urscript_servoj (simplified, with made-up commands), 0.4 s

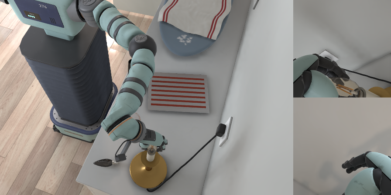R joints -35 116 66 144 -150 33 -2, 370 -114 462, 29 96 -3, 94 -29 -19, 81, tips 13 -10 103, 18 89 104, 3 90 105. L joints 90 79 -78 61 119 -139 157, 488 590 296, 0 0 -100, 34 -94 0, 25, tips 13 -20 104, 20 -57 105, 5 -58 105. Torso joints 302. Camera 766 620 1145, -46 -10 -88, -29 96 4
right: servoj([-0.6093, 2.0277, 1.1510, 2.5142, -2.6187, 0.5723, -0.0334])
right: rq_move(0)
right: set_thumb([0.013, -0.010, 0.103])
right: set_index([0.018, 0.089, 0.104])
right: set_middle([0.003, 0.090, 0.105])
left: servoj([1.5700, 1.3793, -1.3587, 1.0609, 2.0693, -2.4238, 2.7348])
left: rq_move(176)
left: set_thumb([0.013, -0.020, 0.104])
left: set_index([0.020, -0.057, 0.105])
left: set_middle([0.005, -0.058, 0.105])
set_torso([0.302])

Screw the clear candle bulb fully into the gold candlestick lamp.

right: servoj([-0.6090, 2.0285, 1.1512, 2.5143, -2.6190, 0.5733, -0.0330])
left: servoj([1.4117, 1.5519, -1.1746, 1.3309, 1.8052, -2.0419, 2.1480])
left: rq_move(223)
left: set_thumb([0.014, -0.035, 0.100])
left: set_index([0.019, -0.051, 0.103])
left: set_middle([0.005, -0.051, 0.102])
